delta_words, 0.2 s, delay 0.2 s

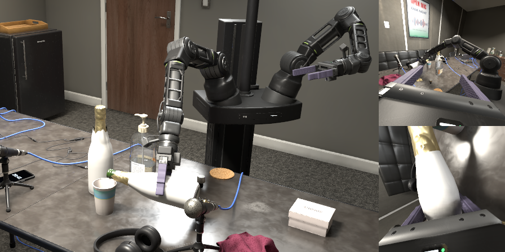R -48 705 1296, -6 77 -63, 12 63 76, 85. L 467 405 1768, -94 17 -28, -26 11 96, 110. Camera 811, 2 34 94, 100 -5 0

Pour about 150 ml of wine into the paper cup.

R right 2 up 9 tipnear 1 tipright 1 close 10 L away 1 tipaway 0
